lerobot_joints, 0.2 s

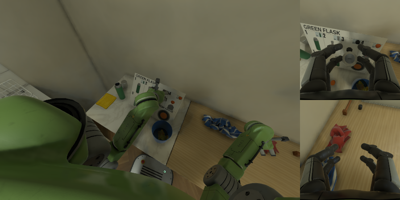R joints 30 -24 75 50 121 84 -62, 449 -569 146, 12 -69 -71, -98 -18 0, 56, tips 18 -36 147, 18 36 146, -18 36 146, -18 -36 146. L joints -24 -56 81 105 11 -98 139, 480 109 320, 78 1 -63, 1 -100 0, 36, tips 18 26 147, 18 -26 146, -18 -27 147, -18 27 147. Torso joints 735. Base. Camera 100 24 791, 54 20 -82, 35 -94 0
{"right_j1.pos": 30.3, "right_j2.pos": -24.2, "right_j3.pos": 74.6, "right_j4.pos": 49.6, "right_j5.pos": 121.2, "right_j6.pos": 84.0, "right_j7.pos": -61.9, "right_grip.pos": 44, "right_thumb_x.pos": 18.4, "right_thumb_y.pos": -36.1, "right_thumb_z.pos": 146.9, "right_index_x.pos": 18.4, "right_index_y.pos": 35.5, "right_index_z.pos": 146.5, "right_middle_x.pos": -18.4, "right_middle_y.pos": 35.5, "right_middle_z.pos": 146.5, "right_ring_x.pos": -18.4, "right_ring_y.pos": -35.5, "right_ring_z.pos": 146.5, "left_j1.pos": -23.9, "left_j2.pos": -56.3, "left_j3.pos": 81.5, "left_j4.pos": 104.6, "left_j5.pos": 11.0, "left_j6.pos": -98.5, "left_j7.pos": 139.2, "left_grip.pos": 28, "left_thumb_x.pos": 18.4, "left_thumb_y.pos": 25.9, "left_thumb_z.pos": 146.7, "left_index_x.pos": 18.4, "left_index_y.pos": -25.9, "left_index_z.pos": 146.3, "left_middle_x.pos": -18.4, "left_middle_y.pos": -26.6, "left_middle_z.pos": 146.8, "left_ring_x.pos": -18.4, "left_ring_y.pos": 26.6, "left_ring_z.pos": 146.7, "t1.pos": 735.2, "forward.pos": 0.0, "left.pos": 0.0, "turn_left.pos": 0.0}

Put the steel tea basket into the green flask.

{"right_j1.pos": 30.4, "right_j2.pos": -24.3, "right_j3.pos": 74.6, "right_j4.pos": 49.7, "right_j5.pos": 121.2, "right_j6.pos": 84.0, "right_j7.pos": -61.9, "right_grip.pos": 44, "right_thumb_x.pos": 18.4, "right_thumb_y.pos": -35.8, "right_thumb_z.pos": 146.1, "right_index_x.pos": 18.4, "right_index_y.pos": 35.7, "right_index_z.pos": 146.6, "right_middle_x.pos": -18.4, "right_middle_y.pos": 35.7, "right_middle_z.pos": 146.6, "right_ring_x.pos": -18.4, "right_ring_y.pos": -35.7, "right_ring_z.pos": 146.6, "left_j1.pos": -24.0, "left_j2.pos": -56.3, "left_j3.pos": 81.5, "left_j4.pos": 104.7, "left_j5.pos": 11.0, "left_j6.pos": -98.5, "left_j7.pos": 139.2, "left_grip.pos": 29, "left_thumb_x.pos": 18.4, "left_thumb_y.pos": 26.4, "left_thumb_z.pos": 146.6, "left_index_x.pos": 18.4, "left_index_y.pos": -26.2, "left_index_z.pos": 146.4, "left_middle_x.pos": -18.4, "left_middle_y.pos": -16.9, "left_middle_z.pos": 144.7, "left_ring_x.pos": -18.4, "left_ring_y.pos": 17.2, "left_ring_z.pos": 144.4, "t1.pos": 735.2, "forward.pos": -9.0, "left.pos": 60.4, "turn_left.pos": 1.4}
